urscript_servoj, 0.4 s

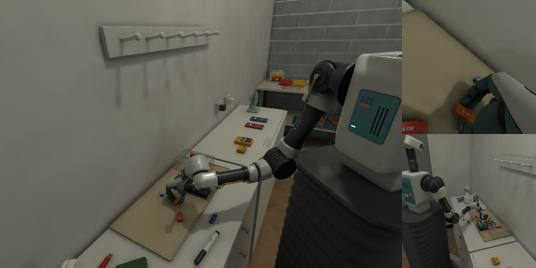R joints 12 8 79 -18 -64 47, 496 -360 843, 0 0 -100, 74 -68 0, 26, tips 15 26 125, 24 67 126, 6 67 125, -10 40 66, -22 39 60. Torso joints 456. Base. Camera 558 311 1487, -23 -86 -45, -96 27 -3
servoj([0.2079, 0.1460, 1.3870, -0.3179, -1.1211, 0.8178])
rq_move(187)
set_thumb([0.015, 0.026, 0.125])
set_index([0.024, 0.067, 0.126])
set_middle([0.006, 0.067, 0.125])
set_ring([-0.010, 0.040, 0.066])
set_little([-0.022, 0.039, 0.060])
set_torso([0.456])
set_base([0.000, 0.000, 0.0000])

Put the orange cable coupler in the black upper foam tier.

servoj([0.2079, 0.1460, 1.3879, -0.3176, -1.1218, 0.8174])
rq_move(255)
set_thumb([0.015, 0.037, 0.125])
set_index([0.024, 0.057, 0.126])
set_middle([0.006, 0.058, 0.125])
set_little([-0.021, 0.039, 0.060])
set_base([0.000, 0.000, 0.0002])
